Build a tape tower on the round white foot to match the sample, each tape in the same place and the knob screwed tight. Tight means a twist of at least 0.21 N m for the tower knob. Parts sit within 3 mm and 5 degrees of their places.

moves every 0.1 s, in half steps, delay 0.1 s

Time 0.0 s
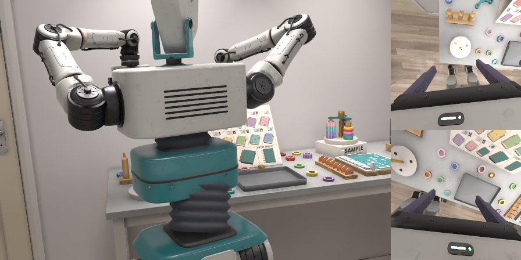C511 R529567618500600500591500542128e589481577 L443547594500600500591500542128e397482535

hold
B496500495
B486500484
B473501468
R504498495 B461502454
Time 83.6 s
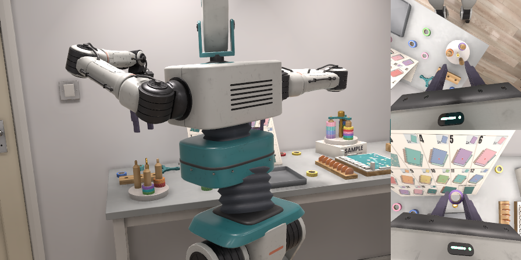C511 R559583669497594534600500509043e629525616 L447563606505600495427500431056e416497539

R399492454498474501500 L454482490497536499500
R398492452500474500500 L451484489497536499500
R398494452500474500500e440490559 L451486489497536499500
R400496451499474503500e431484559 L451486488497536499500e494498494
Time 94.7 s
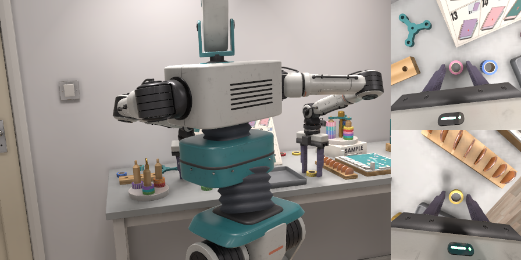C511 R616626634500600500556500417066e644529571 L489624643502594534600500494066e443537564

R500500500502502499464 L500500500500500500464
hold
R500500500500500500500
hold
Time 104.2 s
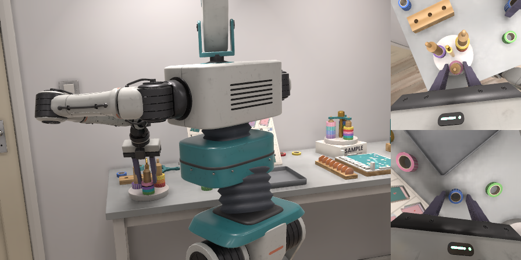C511 R514625637500600500444500417065e583530646 L451611592502594534600500493045e399528516

hold
hold
R500500500500500500464 L500500500500500500514
L500500500500500500512
hold
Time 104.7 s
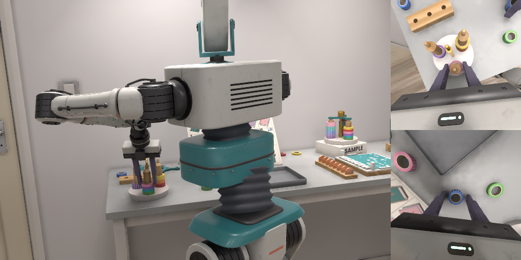C511 R514626637500600500444500417065e583531646 L451612592502594535600500493045e399528516

hold
hold
hold
L500496500
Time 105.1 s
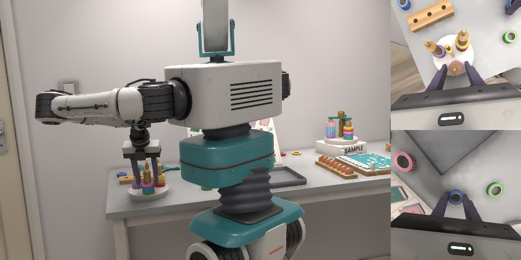C511 R514626637500600500444500417043e583531646 L451612592502594535600500493057e399528516

L500474500
Re500502500 L500446500e499462498
L500422500
L500414500498498501500
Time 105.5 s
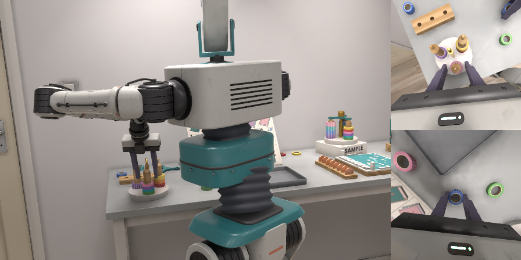C511 R514626637500600500444500417043e583531646 L451601592502594535600500493057e399521515

L498430501498486501500
L497452499500472500500
L497462499499466498500
L497462499499464498500
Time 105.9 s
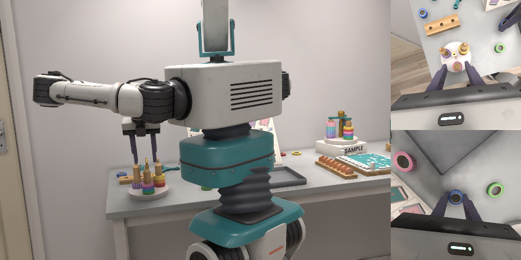C511 R514626637500600500444500417043e583531646 L450588592496594534599500511057e400515516

L496462500500462500500
L495462498500462500500
L495460498500464500500
L496460497500464500500
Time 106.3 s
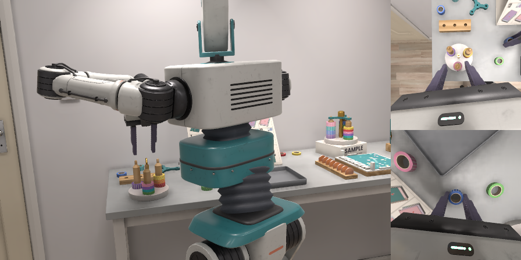C511 R514626637500600500444500417043e583531646 L449580591487594532592499539057e402509520

L496460497500462500500
L495462496498462501500e516464517
L494462494498462501500
R500496500 L494460494500464500500
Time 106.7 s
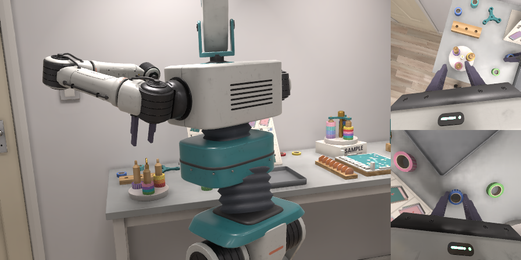C511 R514626637500600500444500417043e583531646 L448571590478594526577500564057e406502524

R497474499e507484501 L494460494500464500500
R492450497500504500500e501472502 L494462492500462500500
R469432494500510500500 L493462490500462500500
R446426488500514500500 L492462489500464500500
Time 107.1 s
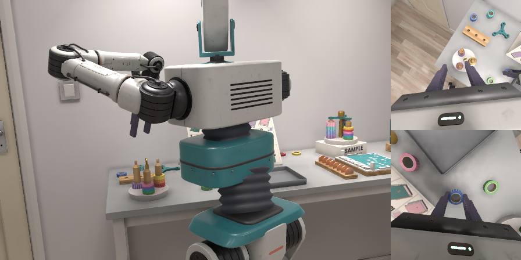C511 R511616636499600500442500419043e582527647 L447562588472594519556500583057e409496526

R427430482499516498500 L491464487500464500500
R419436479499516498500 L490464485500462500500
R413442476500518500500 L489466479498462501500
R410448475501518502500 L487470475498462501500e509474491
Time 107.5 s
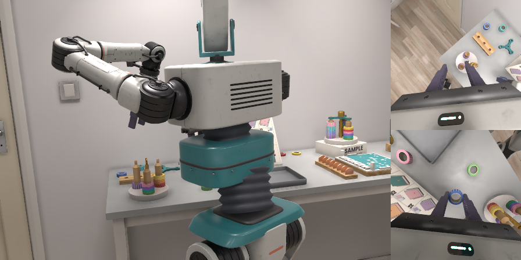C511 R493601632500600500431500427043e565522648 L445554585467594510530500595057e412491527

R410452471500518500500 L483474473500464500500e512462480
R409454469498518501500 L481478469500464500500e511462474
R407458465501516502500 L481484465500462500500e505476475
R407462465501516502500 L481488465500462500500e500486478
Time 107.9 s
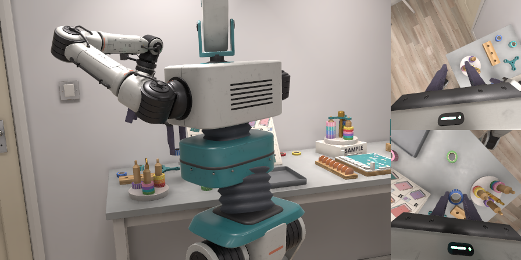C511 R473591625501600500422500437043e545518645 L441549578466594501502500600057e414484522

R407466461501518502500 L480490463500462500500e504476473
R406472459501518502500 L480492463500462500500e506474469
R406480455501516502500 L480496463500464500500e499486473
R406488455501516502500 L480500463500464500500e494496476
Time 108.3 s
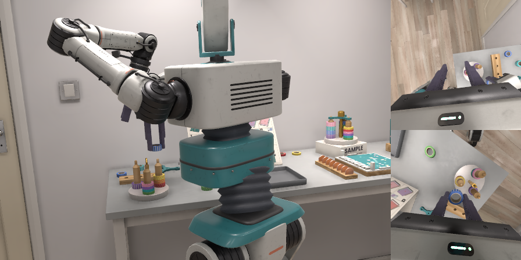C511 R453585615501600500415501448043e525515635 L437548570467594491473500596057e414480516

R417502458501514502500 L480502463500462500500
R434516465501512502500 L482502462498462501500
R460520480 L483504464498464501500
R486518494499502503500 L483506464500464500500
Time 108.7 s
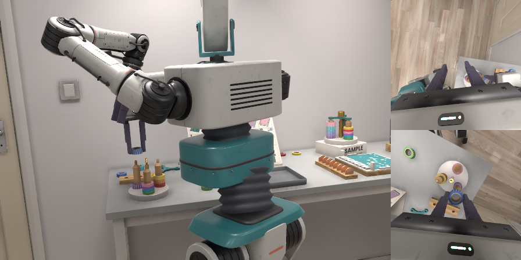C511 R438587608501600500411501455043e511517624 L433548561471594482447500585057e412481511

R498512501 L483508464500462500500
L483510464500462500500
R498502501 L482514466500464500500
L482516466500464500500e492506472
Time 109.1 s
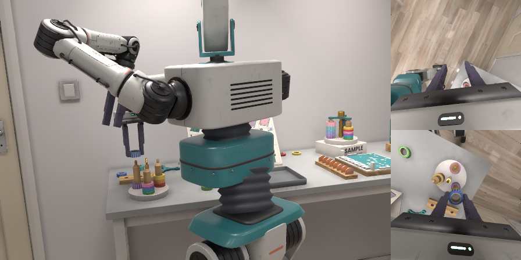C511 R438588608500600500410500456043e511518625 L429550555476594476427500569057e410482506

L485518467498462501500
L486518469500462500500
L485522472500462500500
L486526473500464500500
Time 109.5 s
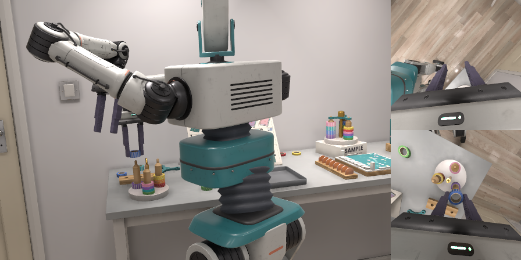C511 R438589608500600500410500456043e511518625 L425555547486594469409500542057e407485498

L490528476500464500500
L491528478500462500500
L490530481500462500500e492516480
L492534484500464500500e493514483
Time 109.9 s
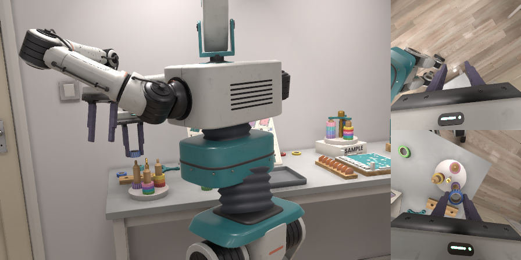C511 R438589608500600500410500456043e511518625 L423561542495594466401500514057e404490493

L493536488500464500500e490520485
L496536488500464500500e488528486
L496538493500468500500
L497536495500476500500
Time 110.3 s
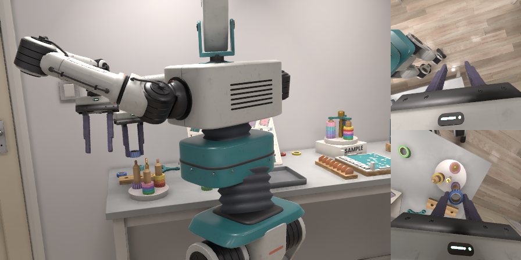C511 R438589608500600500410500456043e511518625 L422570539504594466401500488057e402495490

L499528498500486500500
L502518499
hold
L500502500
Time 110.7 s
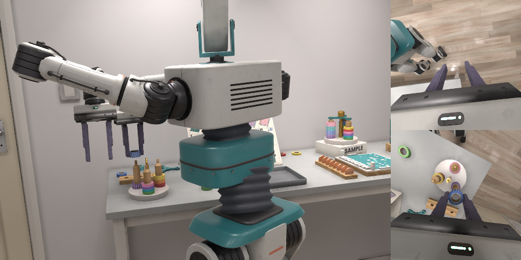C511 R438589608500600500410500456043e511518625 L422574539507594466402500481057e401497490

hold
hold
R504522498
R504544495
R504556498
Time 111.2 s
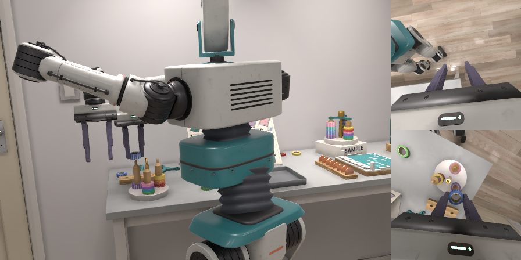C511 R438593607500600500410500456043e511520625 L422574539507594466402500481057e401497490

R502560499
R500572500
R500578500
R500566500
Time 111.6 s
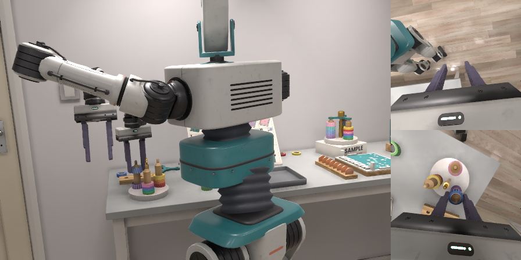C511 R439609607500600500410500456043e511528624 L422574539506594466402500481057e401497490

R500544500
R500522500
R497508499500500500514
R500502500500500500513
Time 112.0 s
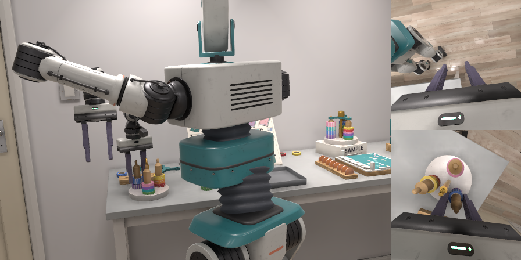C511 R438615607500600500410500456043e510532624 L422574539506594466402500481057e401497490

hold
R500500500
R500496500
R500474500
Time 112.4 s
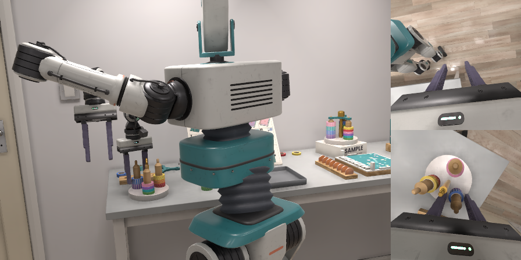C511 R439615607500600500410500455056e510531624 L422574539507594466402500481057e401497490

R500446500
R500418500
R500400500
R501392502
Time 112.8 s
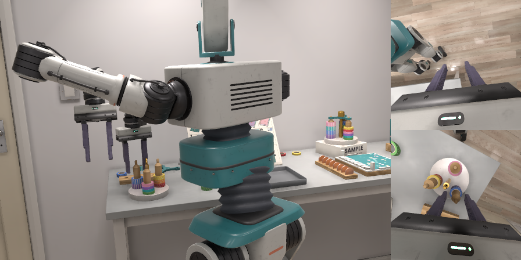C511 R438598607499600500410499456056e511523625 L422574539507594466402500481057e401497490

R505392504499502498500 L502500504
R508394511499508498500 L515492515500492500500
R513396520499518498500 L533486528500482500500
R530408536497528499500 L556494547500474500500
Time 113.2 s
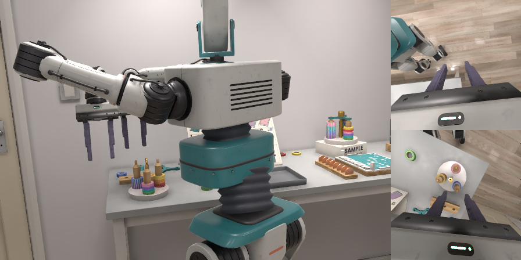C511 R440575610500600500408500462056e514511626 L426572542509594467403500475057e402495493

R548424549495534498500 L574510563500468500505e513480572
R567452558495536498500e564470541 L583520572500464500500e517482579
R579476560495536498504 L585526571500464500504e517490579
R590494559495536498500 L586530568502464499500e520498576
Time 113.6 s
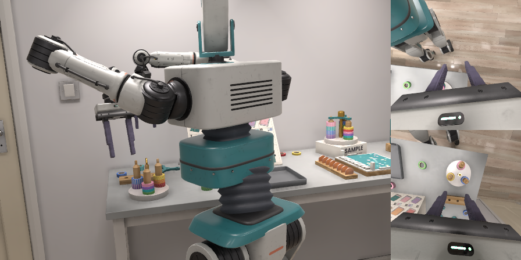C511 R454563622499600496401499488056e528504635 L443576557516594469413499451057e405492510

R594504554495538498500 L587532567502462499506
R596510549495538498500 L586532565502462499500
R596510544495536498500 L585534566502462499504
R598512541495536498500 L585536566502462499500
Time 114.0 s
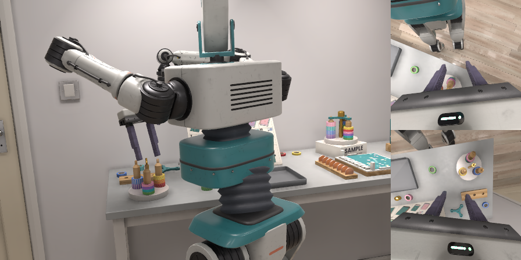C511 R475564633498600493401499516060e551506644 L461583571524594475430499429064e411493527

R600510540495536498500 L586536565502462499500
R601510537496536500500 L586536565502464499500
R600508535496538500504 L584538564502464499500e547506563
R602508534496538500500 L582540565503462501500
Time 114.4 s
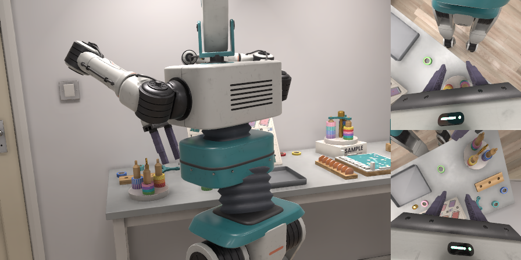C511 R497566641494599490410499544060e575510646 L480591585530594482452499412064e421495542

R602508534496536500500 L580542566503462501505
R602508534496536500500 L580546566502462499500
R601508533496536500500 L575550565502462499500
R599508534496536502500 L569556563504464500497
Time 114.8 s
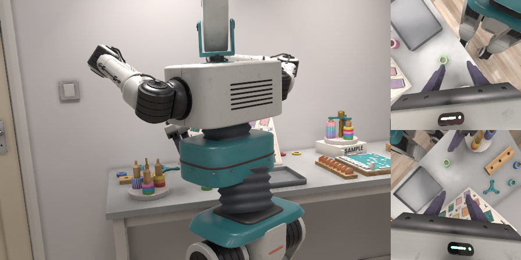C511 R519568649490599489426500567064e599515641 L498601600533594491479499402069e434500556

R600508535496536502500 L561560556503470501500
R602506534496536502500 L537550537502482499500
R600506535498536501500 L515536519502492499507e512530514
R598506536499538503500 L503520505e497520504
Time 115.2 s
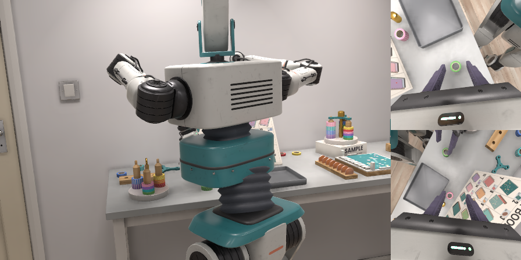C511 R541570657484598491448500585064e617521629 L507612608534594497493499400066e442507563

R599506538497538504504 L501510502
R602508539497536504500
R600508540499536503500
R598506544499536503497
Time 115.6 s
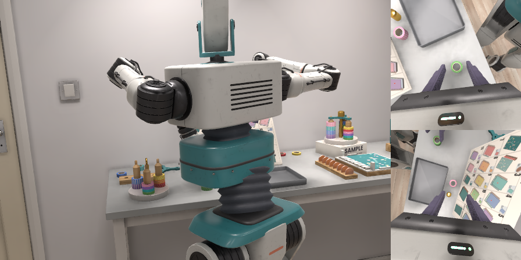C511 R564571665478597495474500597068e629526617 L507613608534594498494500400066e442508563

R598506548499536503500e520518469
R597506551499538503500e513518477
R594504554501538502500e509512484
R588504560501536502500e503502494
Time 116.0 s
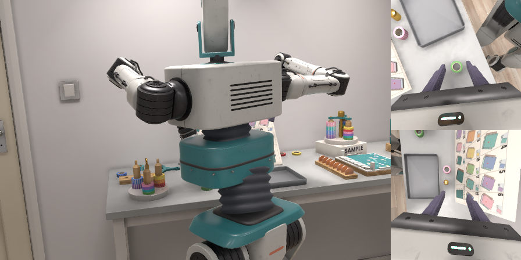C511 R585572677474597500502500600065e632530612 L507613608534594498494500400066e442508563

R584506569501538502500e496494509
R574506581502538504500e487488523
R564508591504536503500e476484535
R545518598504536503500
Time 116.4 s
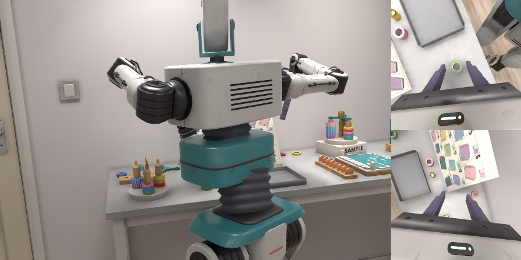C511 R602574693472596508530501595065e629528616 L507613608534594498494500400066e442508563

R526532601504538503500
R508552593503538501500
R496572582504538500500
R489588565505538502500
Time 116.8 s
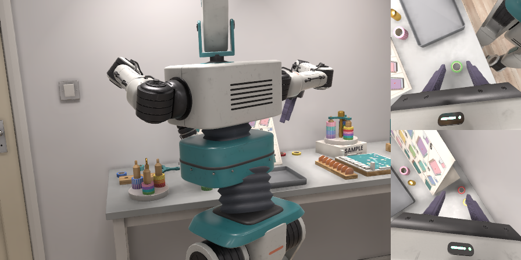C511 R605585713474595516555501583065e620524627 L507613608534594498494500400066e442508563

R488598547505536502500
R489604531505532502500
R490600519505526502500
R494576510504516503500
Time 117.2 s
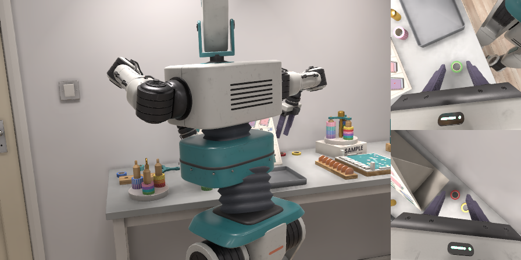C511 R603606720477594525574500567065e617527630 L507613608534594498494500400066e442508563

R496548505
R496524502
R497510499
hold
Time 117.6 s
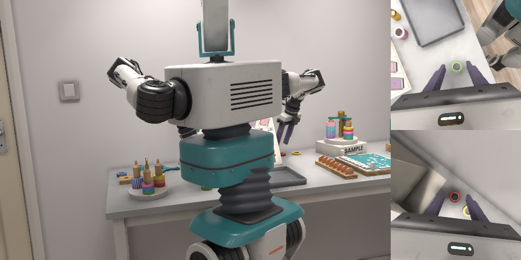C511 R603613721477594526575500566065e615529631 L507613608534594498494500400066e442508563

hold
hold
R498522501 L500522500e496518502
R497544499 L502544499e494542506
R496552500 L502550499e491552505
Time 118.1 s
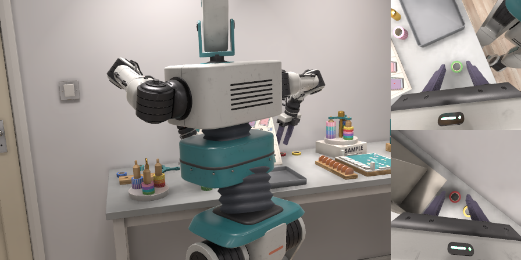C511 R603617721477594526575500566065e614530632 L507617608534594498494500400066e442513564

R500544500499500498500 L500542500e493548504
R500526500 L500528500e493530499
R500510500 L500512500
hold
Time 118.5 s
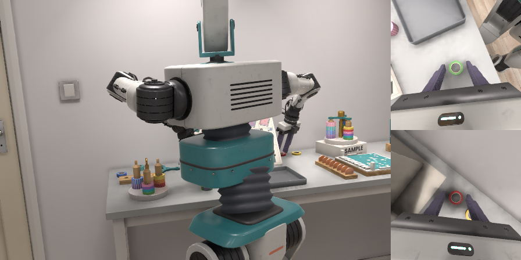C511 R602624721478594525575500566065e611533634 L507624608534594497494499400066e440520564

R500502500 L500502500
hold
R500500500500500500465 L500500500500500500464
hold
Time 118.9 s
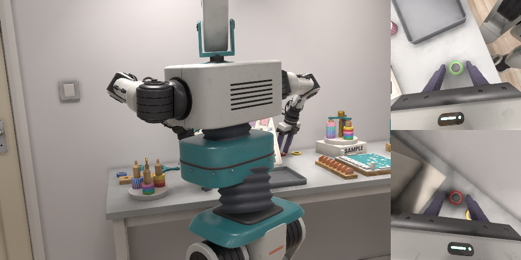C511 R602625721478594525575500566065e611533634 L507625608534594498494500400066e440520564

hold
hold
hold
hold
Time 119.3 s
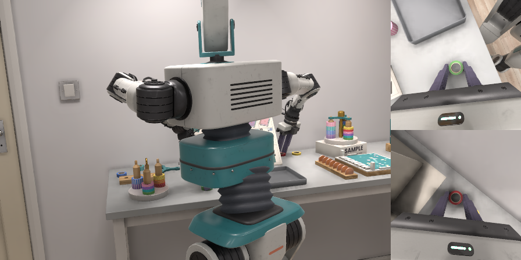C511 R602625721478594525575500566043e611533634 L507624608534594498494500400045e440520564

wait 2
R500486500500498500500 L500486500500502500500
R500460500500494500500 L500464500500506500500
R501432497500486500500 L495436496500514500500
R501410493500474500500 L488414490500526500500
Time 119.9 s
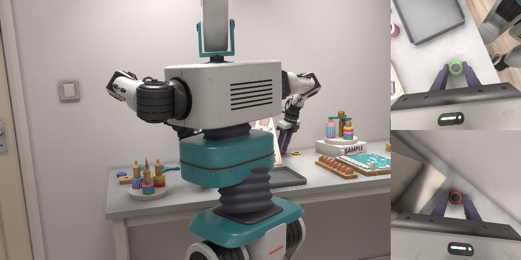C511 R602619721477594525573500568043e613530632 L507619608534594497490500400045e439516563

R501396486500466500500 L478404484500534500500
R506394477500464500500 L468406478500536500500
R507400462498464501500 L456412471500538500500
R507408444498464501500 L446418465497538499500
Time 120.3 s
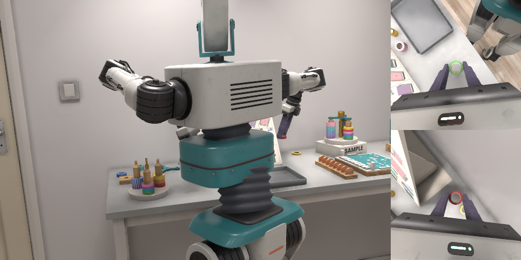C511 R603596717472594519554499584044e618525628 L501599604532594490466501406045e433506558

R499424426498464501500 L436426459497536499500
R490446408498464501500 L429434456498536501500
R474464399498464501500e551522437 L426442453498536501500e478486480
R458478398498464501500e542528442 L424448450498536501500e461480455
